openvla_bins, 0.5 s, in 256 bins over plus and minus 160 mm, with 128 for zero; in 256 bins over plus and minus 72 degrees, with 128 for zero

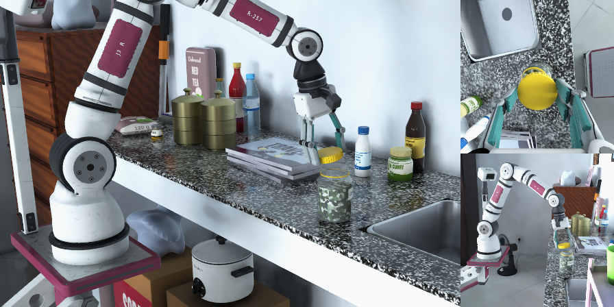R 218 -5 1383, 24 92 29, -88 34 -34, 67. Camera 517, -4 -97 -26

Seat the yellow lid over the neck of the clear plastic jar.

129 129 128 127 128 129 121
